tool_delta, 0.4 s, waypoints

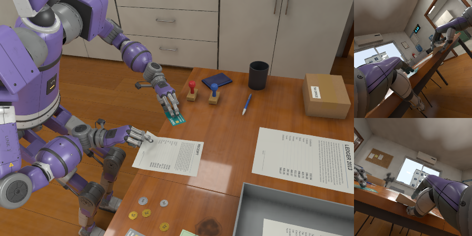R -153 698 687, 83 55 -4, 52 -81 -28, 14, tips 15 26 125, 16 68 125, 6 43 74, -10 40 66. L -77 736 874, 29 76 -59, -32 65 69, 93, tips 15 6 125, 24 -100 126, 6 -103 125, -11 -42 64. Camera 1465, -5 65 76, 100 7 0

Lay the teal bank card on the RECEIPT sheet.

R500500500500500500501t500500500i500500500m500500500r500500500 L511505502502502499489t500492501i500503501m500504501r500500496
